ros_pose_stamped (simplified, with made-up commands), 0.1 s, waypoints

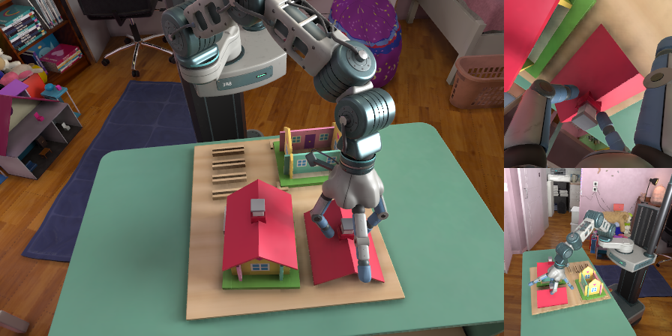R 721 67 84, 26 -9 -96, 33 94 0, 47, tips 0 -33 157, 124 0 138, 0 33 157, -124 0 138. Camera 970 -201 683, -61 19 -77, 35 94 -5
pose: {position: {x: 0.7212, y: 0.0669, z: 0.0840}, orientation: {x: 0.167, y: 0.976, z: -0.023, w: 0.137}}
gripper: {position: 0.0470}
thumb: {thumb_x: 0.0000, thumb_y: -0.0330, thumb_z: 0.1574}
index: {index_x: 0.1237, index_y: 0.0000, index_z: 0.1385}
middle: {middle_x: 0.0000, middle_y: 0.0330, middle_z: 0.1570}
ring: {ring_x: -0.1242, ring_y: 0.0000, ring_z: 0.1380}

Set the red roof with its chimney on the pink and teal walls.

pose: {position: {x: 0.7212, y: 0.0669, z: 0.0840}, orientation: {x: 0.172, y: 0.976, z: -0.025, w: 0.134}}
gripper: {position: 0.0456}
thumb: {thumb_x: 0.0000, thumb_y: -0.0301, thumb_z: 0.1574}
index: {index_x: 0.1235, index_y: 0.0000, index_z: 0.1388}
middle: {middle_x: 0.0000, middle_y: 0.0307, middle_z: 0.1571}
ring: {ring_x: -0.1236, ring_y: 0.0000, ring_z: 0.1383}
